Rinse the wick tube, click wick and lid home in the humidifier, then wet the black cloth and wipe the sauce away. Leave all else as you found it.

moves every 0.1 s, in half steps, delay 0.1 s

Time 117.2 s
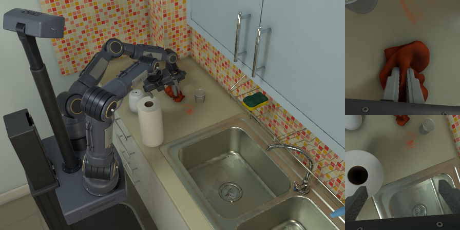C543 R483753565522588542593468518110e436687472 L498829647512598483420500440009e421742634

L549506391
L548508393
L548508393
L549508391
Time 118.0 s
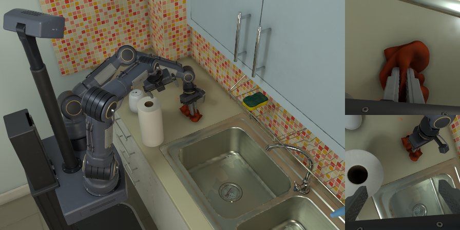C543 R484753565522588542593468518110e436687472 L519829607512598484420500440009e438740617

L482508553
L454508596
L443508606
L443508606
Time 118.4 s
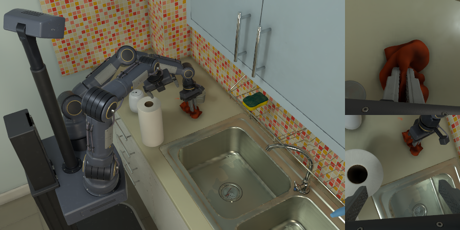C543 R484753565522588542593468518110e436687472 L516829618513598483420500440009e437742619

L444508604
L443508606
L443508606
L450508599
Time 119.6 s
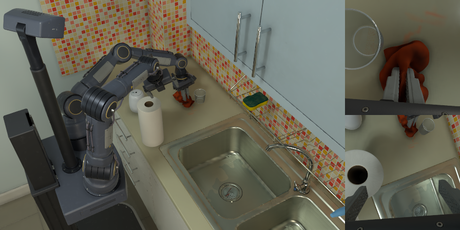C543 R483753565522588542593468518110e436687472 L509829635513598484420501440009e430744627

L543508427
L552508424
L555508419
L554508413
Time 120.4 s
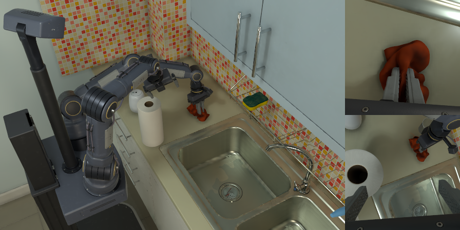C543 R484753565522588542593468518110e436687472 L527829610512598483420500441009e445748611

L442508574
L427508579
L423508581
L431508591
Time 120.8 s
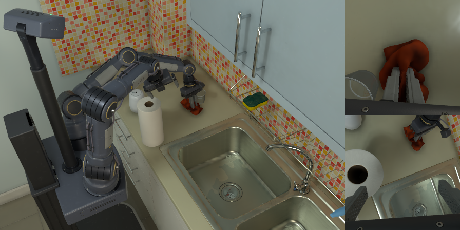C543 R484753565522588542593468518110e436687472 L517829624513598483420501440009e438745620

L444508597
L457508603
L463508600
L473508571
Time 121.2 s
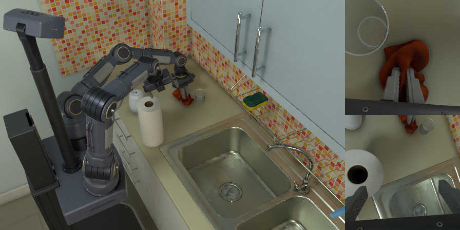C543 R484753565522588542593468518110e436687472 L507829644513598483420500441009e430745628

L483508537
hold
hold
L496508499
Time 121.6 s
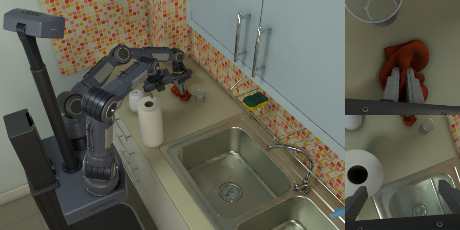C543 R484753565522588542593468518110e436687472 L505829651513598483420500440009e429748630

L503508478
L512508446
L517508418
L518508414
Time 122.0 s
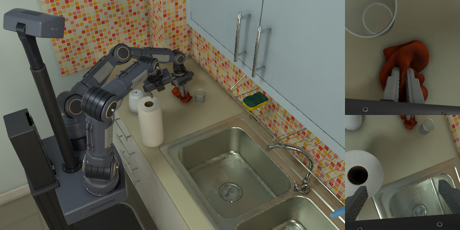C543 R483753565522588542593468518110e436687472 L507829644513598484420501440009e429746629

L524508420
L530508424
L540508428
L549508429
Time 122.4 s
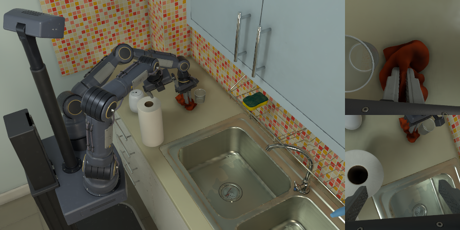C543 R484753565522588542593468518110e436687472 L513829630513598484420500440009e433742624

L555508419
L552508410
L544508414
L531508430
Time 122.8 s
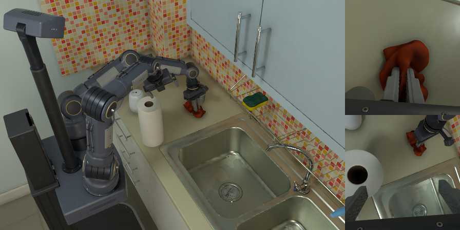C543 R484753565522588542593468518110e436687472 L523829614512598484420500440009e442745615

L519508453
hold
hold
hold
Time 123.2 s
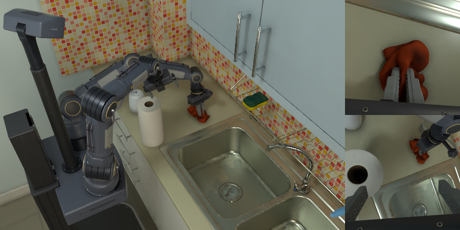C543 R484753565522588542593468518110e436687472 L527829606513598484420500440009e445746610

L497490498
L497478498
L494454501
L491428503
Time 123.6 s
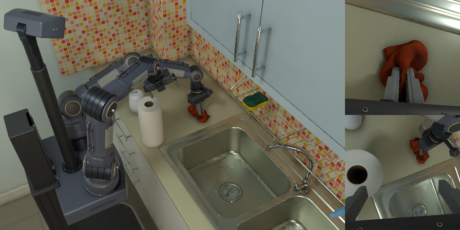C543 R484753565522588542593468518110e436687472 L527826606512598483420500440009e445745610

L483408511
L473410516500498500500
L458418528500494500500
L439424539502490501500
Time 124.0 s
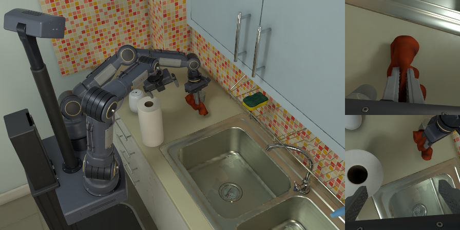C543 R484753565522588542593468518110e435687472 L523808609513598484421500439009e440736611

L423430548501488503500
L414432551501486503500
L412434555501486503500
L408432557502486501500
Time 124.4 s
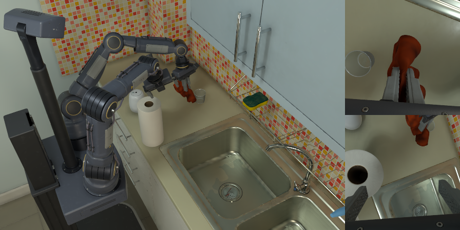C543 R484753565522588542593468518110e435687472 L507794620513598486426500432009e426721616

L409436555501486503500
L409434555501484503500
L410434554501484503500
L409432555502484501500
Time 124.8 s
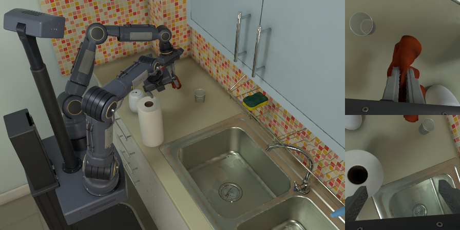C543 R484753565522588542593468518110e435687472 L489781632514598488434500425009e408710618

L409434555502484501500
L408434557502484501500
L410436554502484501500
L409434555502484501500
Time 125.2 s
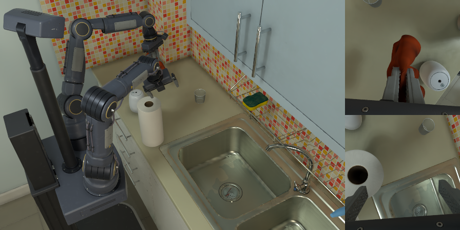C543 R484753565522588542593468518110e436687472 L470767643515598490442501419009e393702616

L410434554502484501500
L412434555501484503500
L413434553502484501500
L412434555502484501500
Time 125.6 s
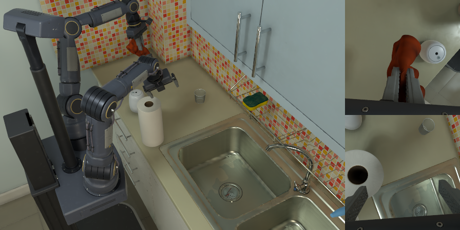C543 R484753565522588542593468518110e436687472 L452754655515599493451501413009e382698612

L412438550502484501500
L419440547500486500500
L439456534500490500500
L460470524502492501500
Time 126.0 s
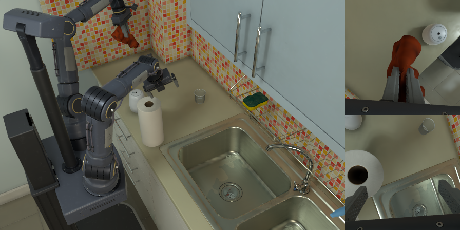C543 R483753565522588542593468518110e436687472 L435741666516599495460502408009e376697610

L482486510
hold
hold
hold
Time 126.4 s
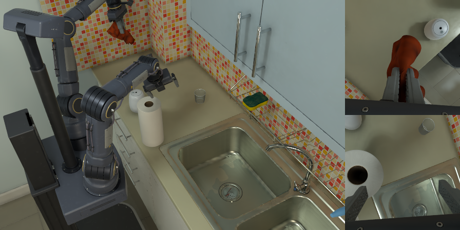C543 R484753565522588542593468518110e436687472 L431739669516599496462502407009e375697610

hold
hold
L498498496500498500500
hold
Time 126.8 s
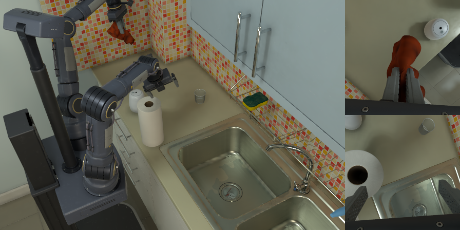C543 R484753565522588542593468518110e436687472 L431739669516599496462502407009e375697610

hold
R492500497498506506460
R485502497497516512460
R472506499494532520460
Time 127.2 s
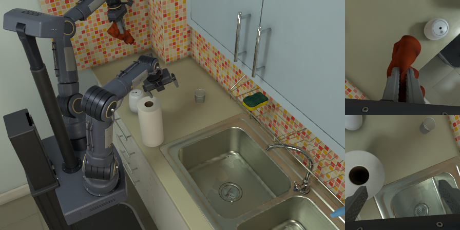C543 R483753565521589540594471516110e436687472 L431739669515599496463502407009e375697610

R462508499490546527500 L499498497
R455510499485554531460
R452512500483558530460
R451512499481560528471
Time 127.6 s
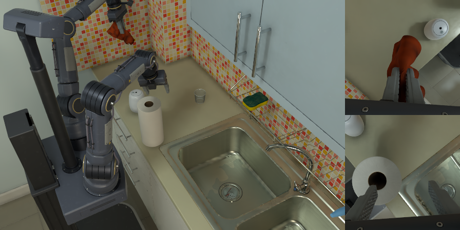C543 R475755566514595527598489484071e434687478 L431739669515599496463502407009e375697610

R451510499481562526500
R453508498480560523500
R458508499482554517500
R465506499485542512500
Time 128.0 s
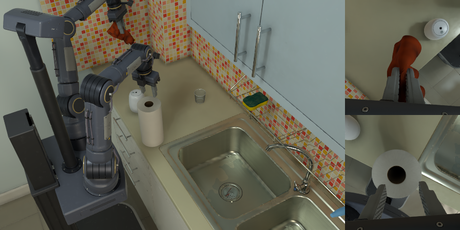C543 R465757566505599509583501445049e432687488 L431739669515599496463502407009e375697610

R478504497490526508500
R491500496495514504500
Re492500509
hold
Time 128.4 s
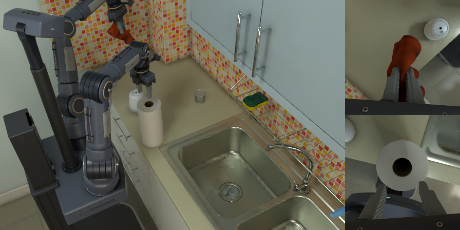C543 R462758566501600502572500431049e430688494 L431739669515599496463502407009e375697610

hold
R506510494
R515524491499500502500
R527546484496500502500
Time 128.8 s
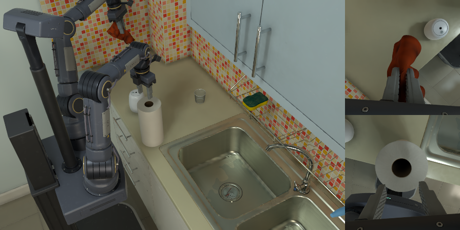C543 R462760566501600502572500431049e429688494 L431739669515599496463502407009e375697610

R538562479496498502500
R536570481498498503500
R529566485
R515560491499500502500
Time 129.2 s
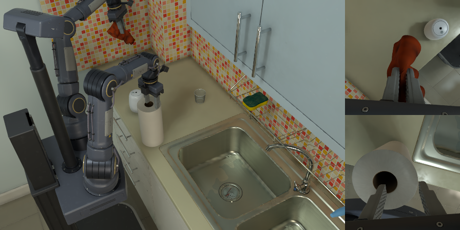C543 R469773563499600499573500432049e433689498 L432739669515599496463502407009e375697610

R504550493
R501538496
R499524497
hold
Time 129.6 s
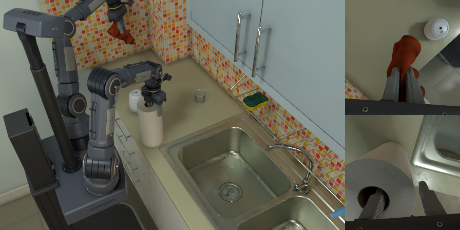C543 R471782562498600499573500432049e435690502 L431739669515599496463502407009e375697610

hold
R499498497
R499498497501500498475
hold
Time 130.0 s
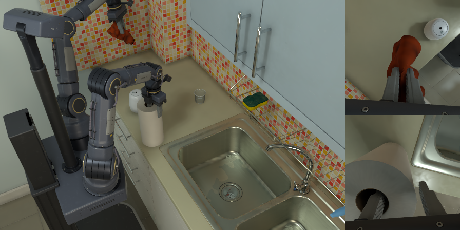C543 R471783562498600499573500432049e435690502 L431739669515599496463502407009e375697610

hold
hold
hold
hold
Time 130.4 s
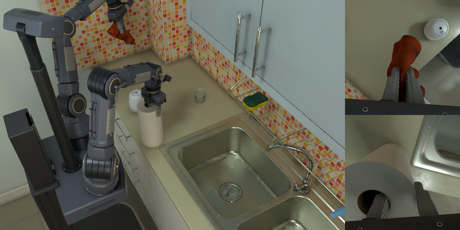C543 R471783562499600499573500432034e435690502 L431739669515599496463502407009e375697610

hold
hold
R499490497
R501482498
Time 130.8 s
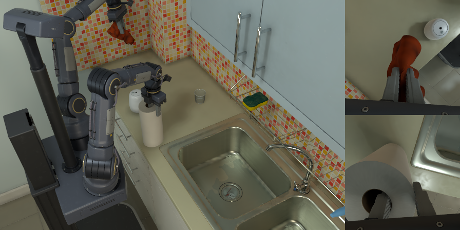C543 R471783562499600499573500432031e435690502 L431739669515599496463502407009e375697610

R516474505
R532474514500502500492
R556482527
R575492539
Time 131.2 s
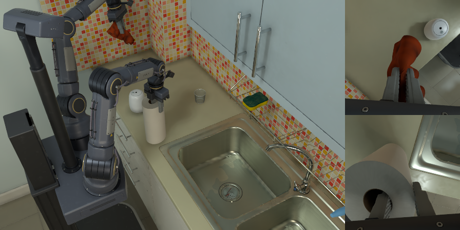C543 R476778565499600498572500431030e436691503 L431739669516599496463502407009e375697610

R586498544e541538565
R586498544500500500504
R588498545 L498496496
R588498545
